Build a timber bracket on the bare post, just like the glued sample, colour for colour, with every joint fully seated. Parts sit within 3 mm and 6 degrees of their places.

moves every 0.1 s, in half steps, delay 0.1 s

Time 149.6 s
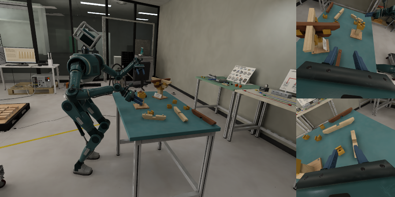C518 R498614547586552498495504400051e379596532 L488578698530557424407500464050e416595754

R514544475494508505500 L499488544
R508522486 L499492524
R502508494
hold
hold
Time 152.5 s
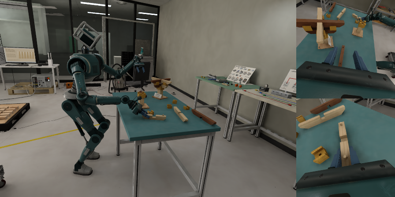C518 R510632541583555492490500400024e390602541 L487578707530558424407500463050e414595757

R496434512 L499580502
R490422530500496500500 L499594502502500501500e464542495
R481422551500486500500 L499606502504500501500e462544491
R474430571500474500500 L498608499e462542491
R470440583500468500500 L498604499e464536491
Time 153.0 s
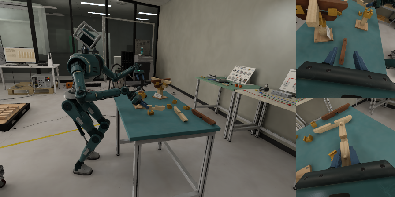C518 R507613551584555500500499400024e389596536 L487603707530560425407500463050e405605756

R469444587500468500500 L500598500e470532490
R467444590500468500500 L500580500502500501500e477524490
R467444590500468500500 L500562500
R467446590500468500500 L499536502
R467446590500468500500 L500516503
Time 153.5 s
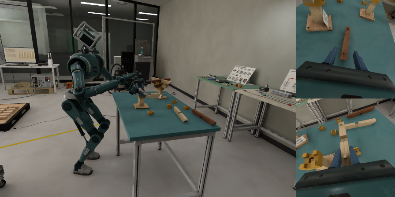C518 R498598575580555523528499404024e389591533 L487622707529560426407500463050e399611754

R467446590502468501500e520482500 L500504500
R465444589503468500500
R465444589501468498500
R465446589500468500500
R466448585500470500500
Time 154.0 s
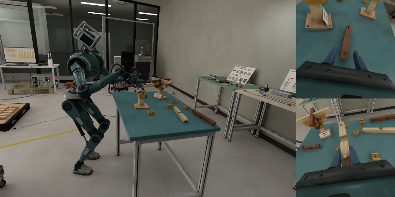C518 R489584599570555546555500416024e397588535 L487622707529560426407500463050e399611753

R468450579500472500500
R473458565500476500500
R480468550500482500500
R488482529500490500500
R495492514501496498500
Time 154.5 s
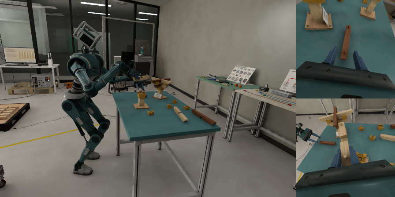C518 R483574614561555557569499428024e405586539 L487622707529560426407500463050e399611753

hold
hold
hold
L508516483500500500487
L513534467
L515542461
